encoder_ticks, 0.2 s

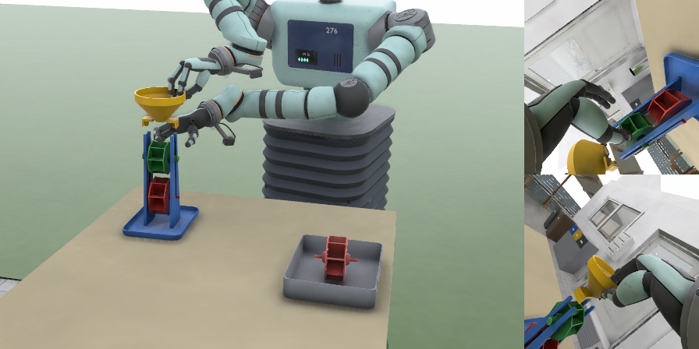R joints 126 30 -124 92 -154 93 -78, 633 -104 1077, 50 -26 -83, 72 -41 56, 0, tips 12 33 103, 18 42 105, 1 45 105. L joints 74 5 -74 75 6 -72 27, 583 -153 961, 92 27 -27, -28 96 0, 52, tips 13 -6 105, 18 -71 105, 3 -71 105. Torso joints 249. Base. Camera 1793 647 1366, -86 -41 -31, -44 90 3
3478,2384,641,3095,297,3111,1155,0,12,33,103,18,42,105,1,45,105,2886,2106,1202,2900,2118,1231,2361,52,13,-6,105,18,-71,105,3,-71,105,249,0,0,2048

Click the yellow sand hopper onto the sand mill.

3476,2377,640,3086,303,3119,1153,0,19,72,75,15,20,93,3,37,102,2885,2107,1202,2900,2118,1231,2361,52,13,-7,105,18,-71,105,3,-72,105,249,0,0,2048
